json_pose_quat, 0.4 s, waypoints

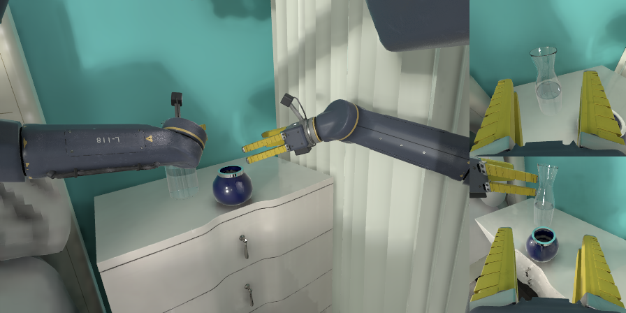R 583 204 169, 40 87 -29, 91 -41 2, 110. L 585 416 218, 94 31 -12, 31 -95 0, 110. Camera -109 201 359, 95 9 -29, 6 -99 -10
{"right": {"position": [0.583, 0.204, 0.169], "rotation": [0.317, -0.671, -0.441, -0.505], "gripper": 0.110}, "left": {"position": [0.585, 0.416, 0.218], "rotation": [0.103, -0.741, -0.117, -0.654], "gripper": 0.110}}

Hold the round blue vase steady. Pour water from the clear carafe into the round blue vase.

{"right": {"position": [0.586, 0.230, 0.153], "rotation": [0.323, -0.676, -0.442, -0.493]}, "left": {"rotation": [0.103, -0.740, -0.118, -0.654], "gripper": 0.109}}
